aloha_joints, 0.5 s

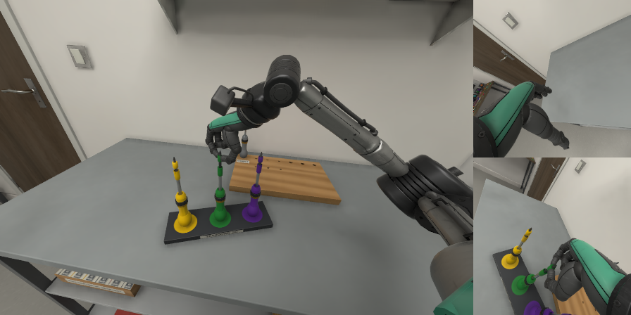R joints 85 54 -50 122 74 -86 38, 473 -119 231, 5 6 -100, 90 42 8, 2, tips 18 34 106, 19 57 108, 7 45 63, -10 43 56, -22 41 51. L joints 86 66 -39 106 74 -99 30, 507 329 287, 0 0 -100, -100 0 0, 96, tips 15 12 123, 21 -106 124, 4 -106 125, -13 -107 122, -28 -104 102. Torso joints 225. Base. Head -20 23. Camera 153 -32 436, 80 -32 -51, -35 -94 5
[1.496, 1.153, -0.676, 1.841, 1.285, -1.720, 0.517, 1.00, 0.015, 0.012, 0.123, 0.021, -0.106, 0.124, 0.004, -0.106, 0.125, -0.013, -0.107, 0.122, -0.028, -0.104, 0.102, 1.489, 0.937, -0.872, 2.138, 1.288, -1.499, 0.667, 0.02, 0.018, 0.034, 0.106, 0.019, 0.057, 0.108, 0.007, 0.045, 0.063, -0.010, 0.043, 0.056, -0.022, 0.041, 0.051, 0.225, 0.000, 0.000, 0.000, -0.357, 0.401]

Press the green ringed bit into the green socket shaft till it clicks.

[1.496, 1.153, -0.676, 1.842, 1.284, -1.720, 0.517, 1.00, 0.015, 0.012, 0.123, 0.021, -0.106, 0.124, 0.004, -0.106, 0.125, -0.013, -0.107, 0.122, -0.028, -0.104, 0.102, 1.468, 0.946, -0.878, 2.152, 1.273, -1.482, 0.671, 0.00, 0.018, 0.039, 0.104, 0.020, 0.051, 0.105, 0.007, 0.045, 0.063, -0.010, 0.043, 0.056, -0.022, 0.042, 0.051, 0.225, 0.000, 0.000, 0.000, -0.357, 0.402]
